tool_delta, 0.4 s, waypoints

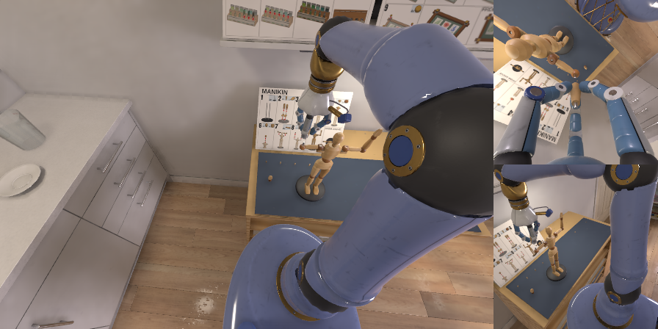R 182 422 416, 4 100 0, -100 3 -4, 13, tips 0 -15 146, 13 7 146, -12 7 146. Base. Camera 790, 0 82 57, 100 0 0

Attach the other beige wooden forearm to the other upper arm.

R500500504500500500487t500506497i493495496m508495496
